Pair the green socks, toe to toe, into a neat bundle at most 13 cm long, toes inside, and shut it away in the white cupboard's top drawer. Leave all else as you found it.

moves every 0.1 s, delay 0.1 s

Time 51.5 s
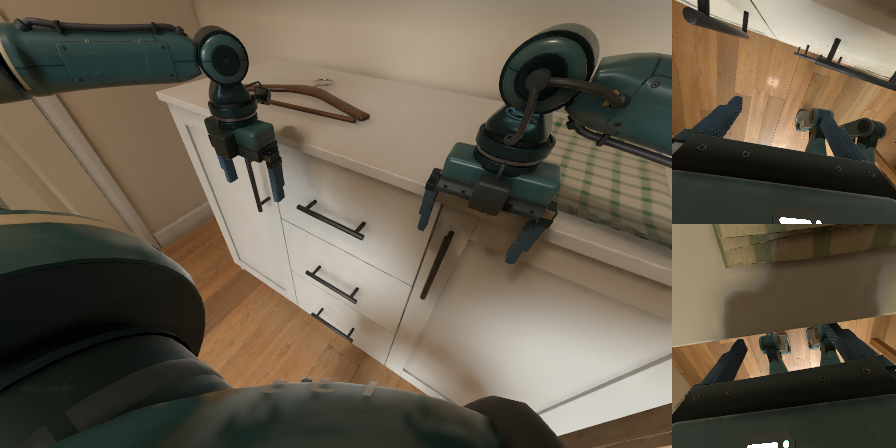C544 R546575317500600500585500447110e601531266 L463580356500600499585500448110e400521317 E531544

hold
E493499
E476495
E451489
E422482
E395476
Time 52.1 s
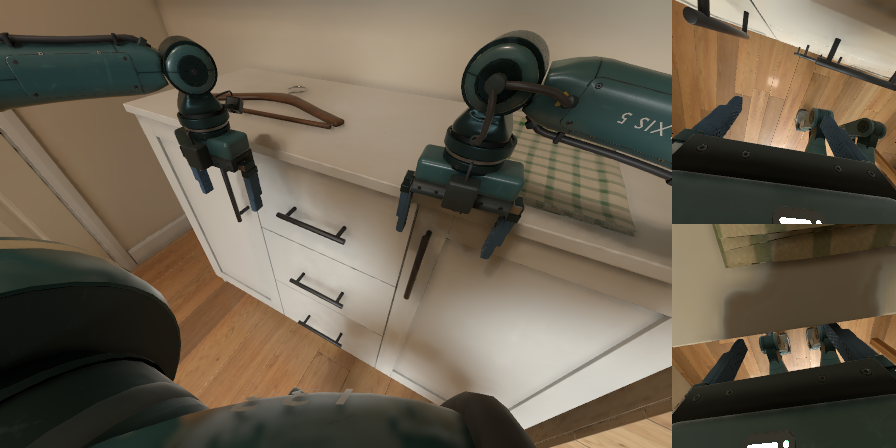C541 R532576324500600500593500462110e594531282 L443581348500600499593500463110e387521298 E522541

E370471
E351467
E337464
E330462
E329462
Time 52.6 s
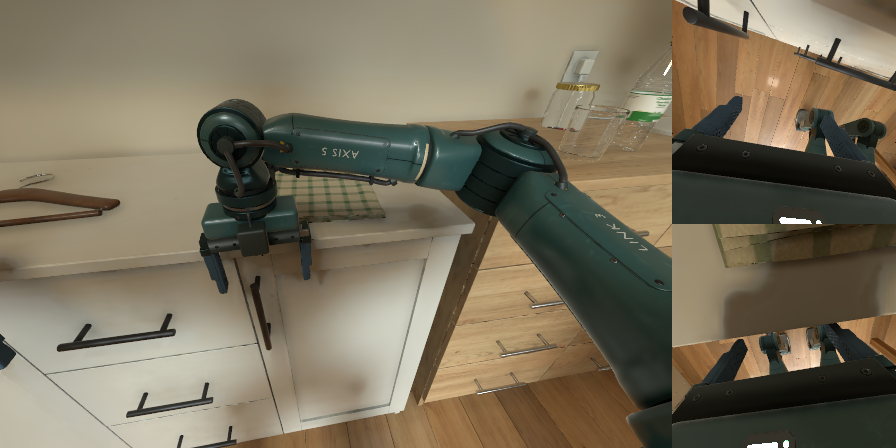C533 R466579322500600500595500530110e541534329 L382584283500600499595500531110e371524210 E482532

E336464
E348467
E367471
E390475
E418481
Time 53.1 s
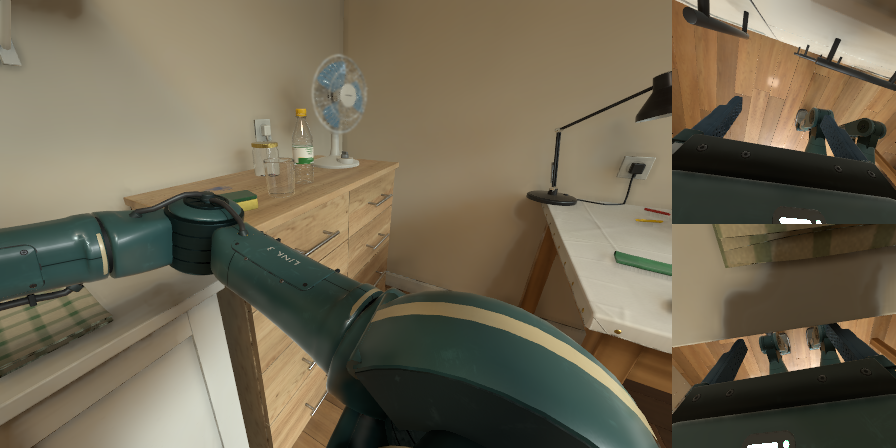C522 R410582266500600500541500591110e455538327 L383587178501600500541500591110e430528120 E434522

E449488
hold
hold
hold
hold
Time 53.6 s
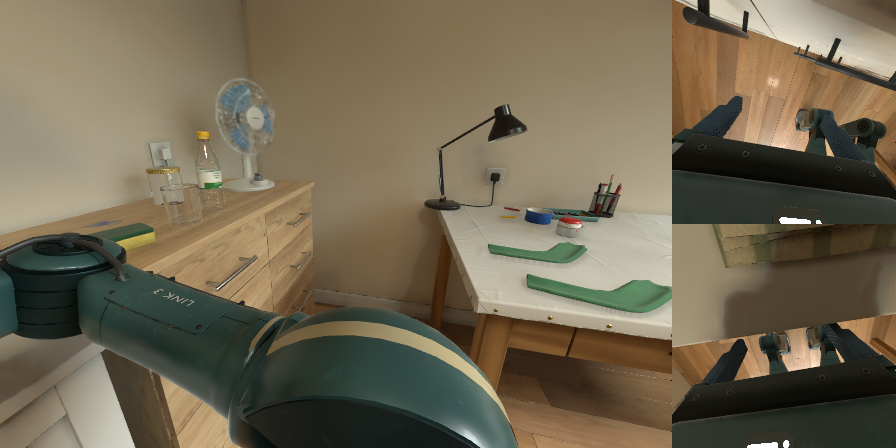C519 R405583244499600500519500598110e434539314 L398588152501600500519500598110e458529107 E420519

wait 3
R500497500 L500497500
R500491500e500491500 L500491500e500491500
R500483500e500483500 L500483500e500482500
R500477500e500477500 L500477500e500478500
R500475500e500477500 L500475500e500478500
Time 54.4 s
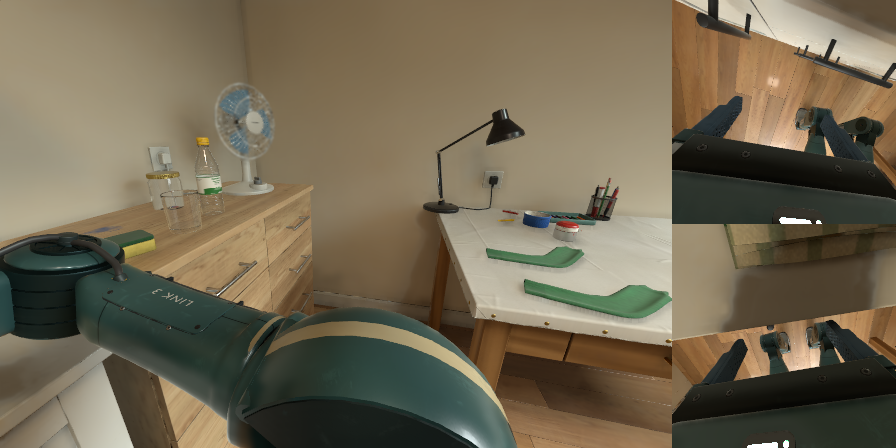C519 R405582244499600500519500598110e434538314 L398587152501600500519500598110e458528107 E420519

R500474500e500476499 L500474500e500477500
R500476500e500477500 L500476500e500476500
R500478500e500477500 L500478500e500477500
R500478500e500477500 L500478500e500477500
R500478500e500477500 L500477500e500477500
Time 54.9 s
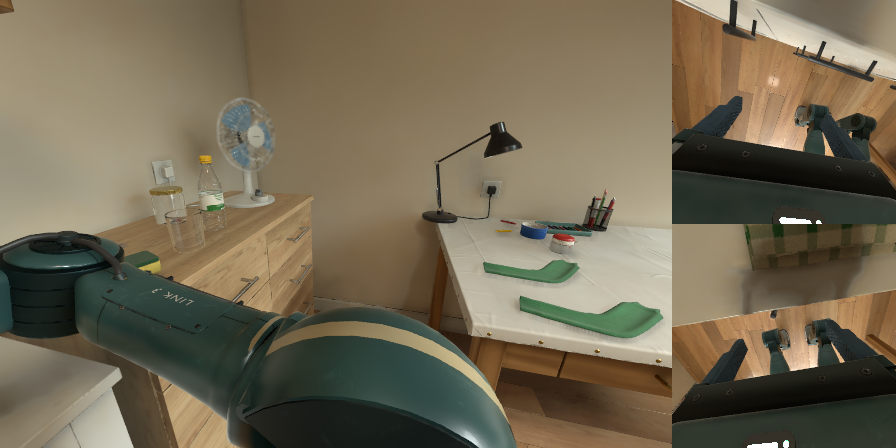C519 R405581244500600500519500598110e434538313 L398587152501600500519500598110e458528107 E420519

R500481500e500479500 L500480500e500478500
R500488500e500485501 L500488500e499483500
hold
L500500500
R500500500
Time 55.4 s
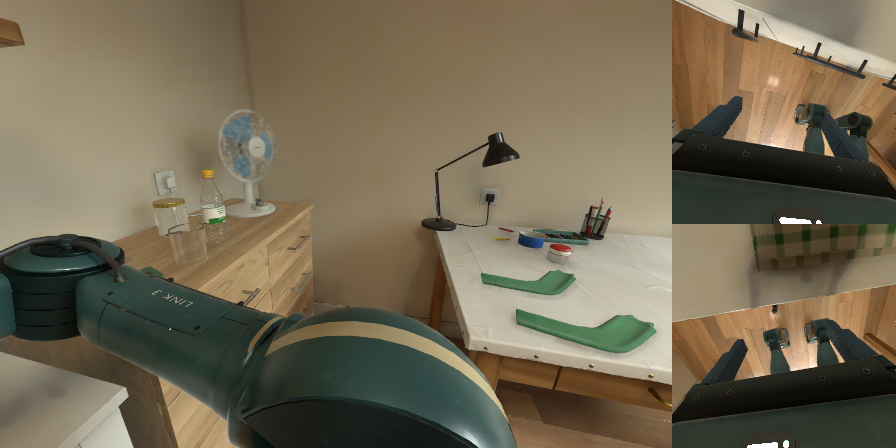C519 R405583244500600500519500598110e434539314 L398588152501600500519500598110e458529107 E420519

hold
hold
E503501
E518506
E544513
E577522
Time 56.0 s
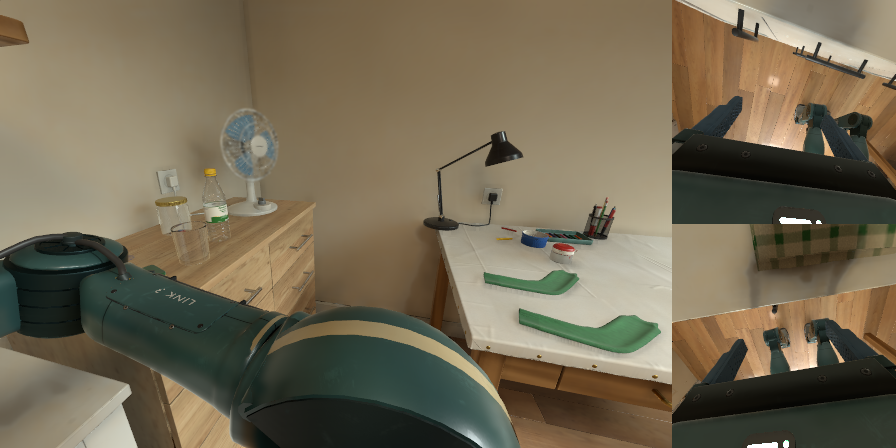C519 R405583246499600500521500598110e436539315 L397588154501600500521500598110e455528108 E422519

E607530
E632537
E649542
E656544
E653543
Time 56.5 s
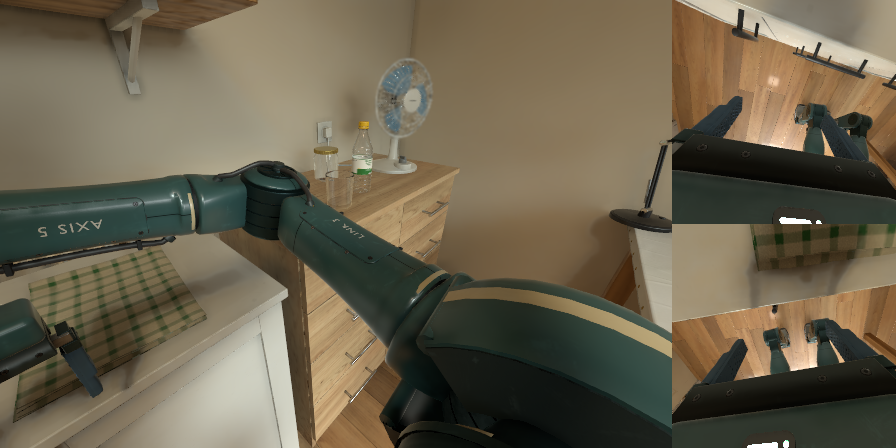C528 R428580295500600500570500572110e490536337 L372585221501600500570500572110e396525151 E454528

E640539
E617533
E588525
E553515
hold
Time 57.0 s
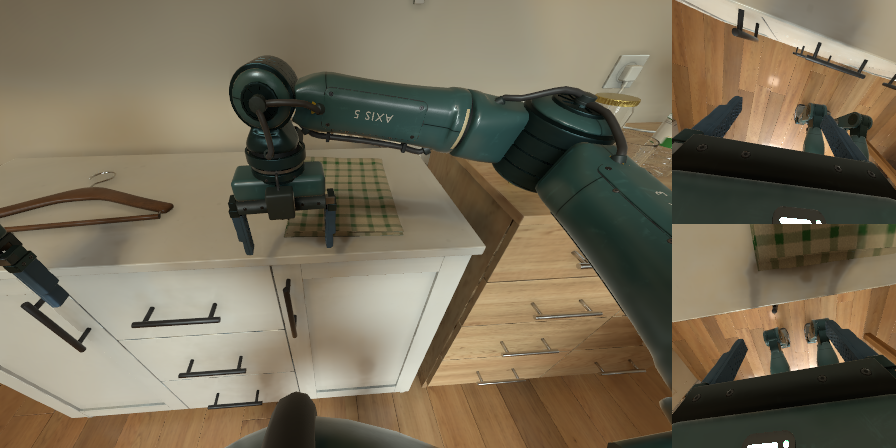C541 R490576328500600501600500505110e565532316 L399581313500600499600500505110e370522244 E497540

hold
hold
hold
hold
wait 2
B496498493
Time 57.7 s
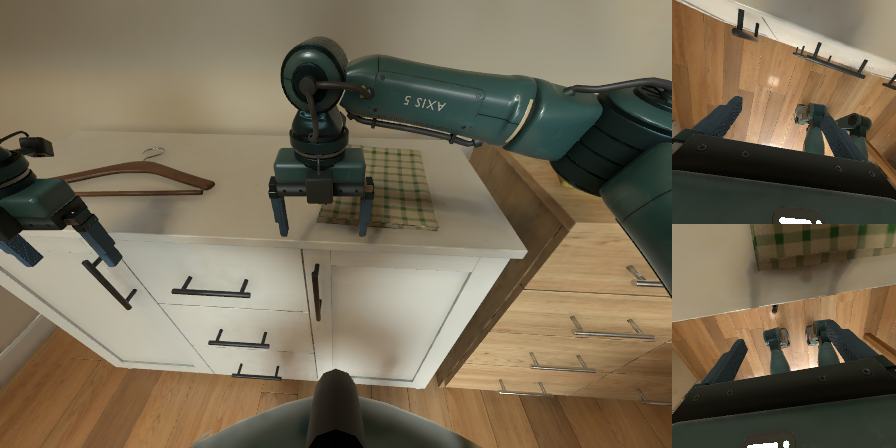C541 R496576329500600501600500499110e569531313 L404581318500600499600500499110e370521252 E500541

B487493480
B476488465
B467483451
B460480440
B455478432
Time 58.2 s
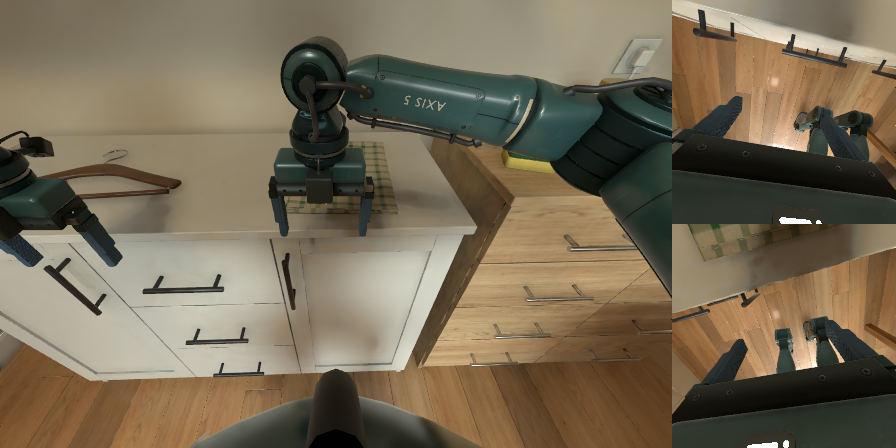C541 R496576329500600500600500499110e569531312 L404581318500600499600500499110e371521252 E500541

B453478429
B452477427
B454478431
B458480437
B465483446
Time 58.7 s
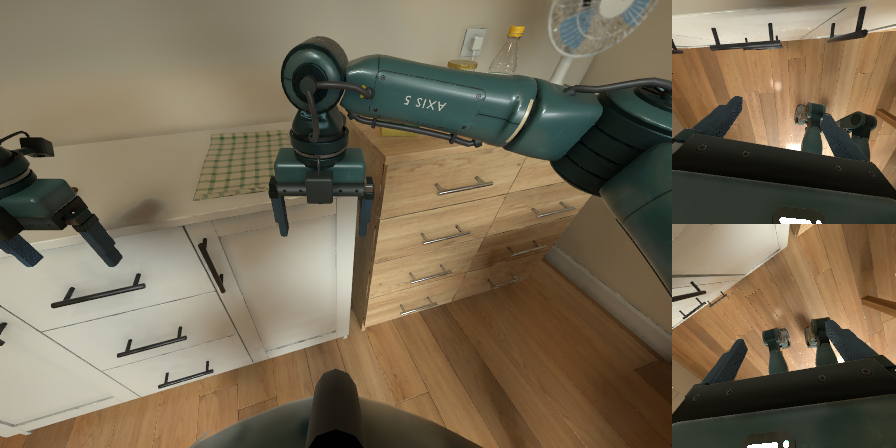C541 R496576329500600501600500499110e569531313 L404581318500600499600500499110e370521252 E500541

B474487459
B483491473
B493496488
B499498494
B501496490
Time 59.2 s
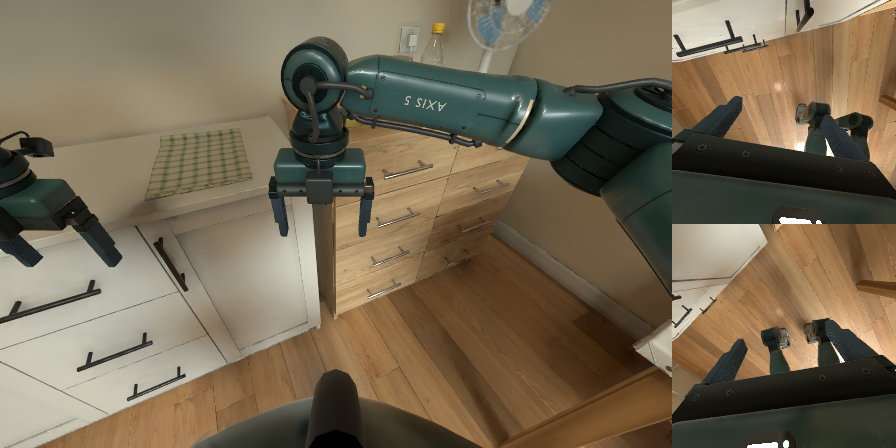C541 R496576329500600501600500499110e569531313 L404581318500600499600500499110e371521252 E500541

B500491480
B499487471
B498483462
B498480454
B498477447
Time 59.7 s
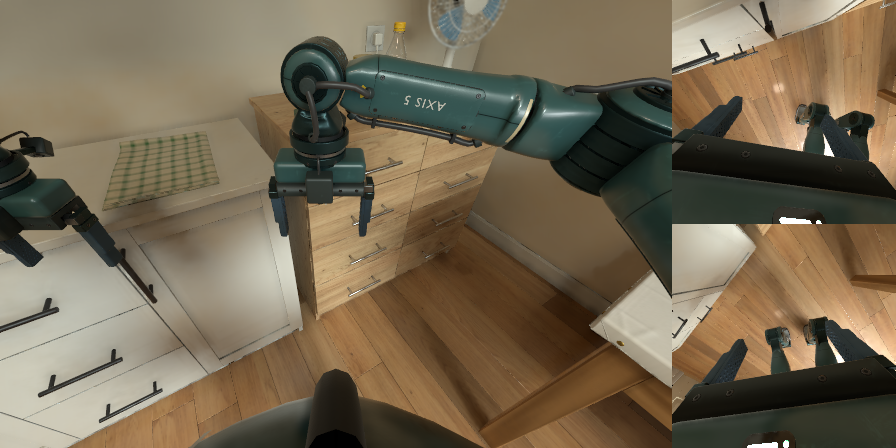C541 R496576329500600501600500499110e569531313 L404581318500600499600500499110e371521252 E500541

B498475441
B497472435
B497470429
B497468425
B497467421
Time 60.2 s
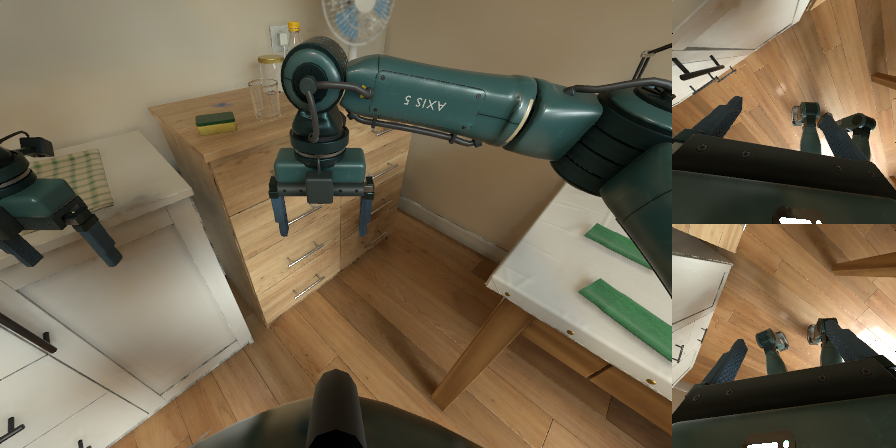C541 R496576329500600501600500499110e565531315 L404581318500600499600500499110e368521248 E500541

B496466419
B496465418
B496464418
B496465418
B496466418
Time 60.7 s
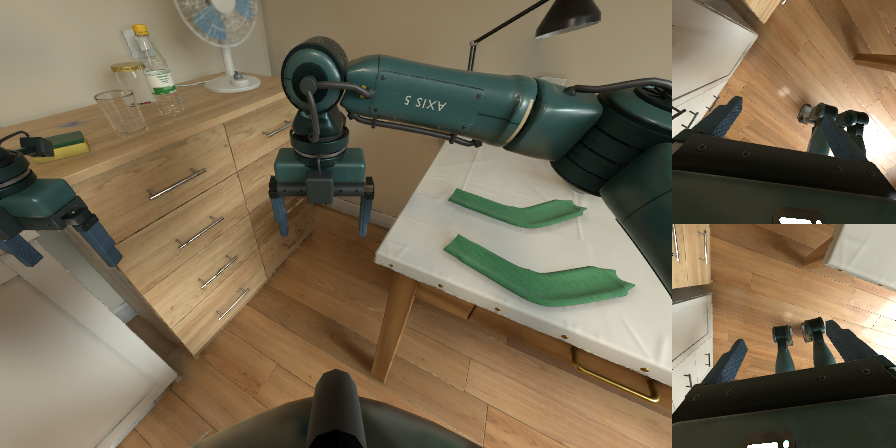C541 R496576329500600500600500499110e569531312 L404581318500600499600500499110e371521252 E500541

B497467421
B497468425
B497470430
B497472435
B498474440
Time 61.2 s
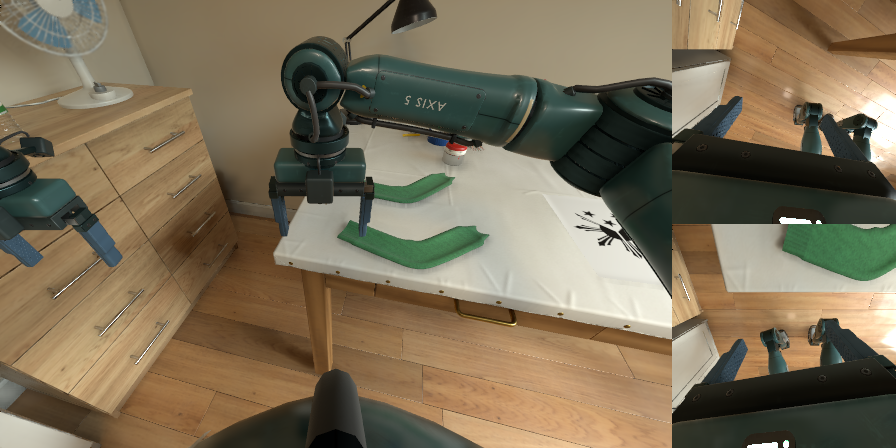C541 R496576329500600500600500499110e569531313 L404581318500600499600500499110e371521252 E500541

B499478447
B499481454
B499484463
B499487471
B499491479
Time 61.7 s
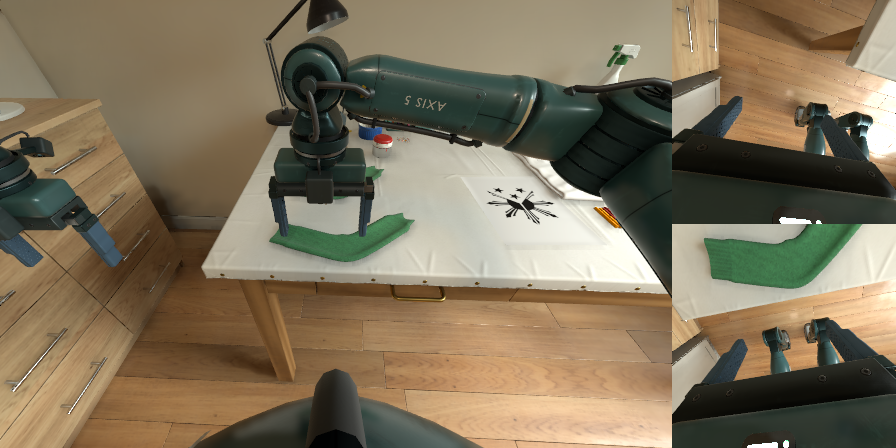C541 R496576329500600500600500499110e569531313 L404581318500600499600500499110e370521252 E500541

B500495488
hold
hold
hold
hold
